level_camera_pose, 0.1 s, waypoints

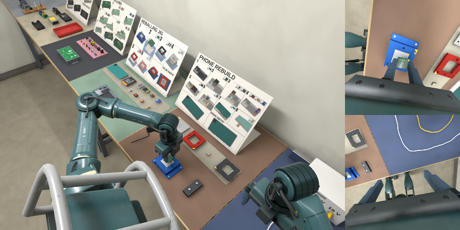R 239 618 213, 0 100 0, 59 0 -81, 110. L -2 831 538, 1 100 0, 69 -1 72, 30. Base. Camera 890, 1 73 68, 100 -1 0
R560655303500600500559500419110 L499708385501600500569499572030 B500500500

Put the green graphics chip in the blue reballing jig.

L497711384501600500575499566021
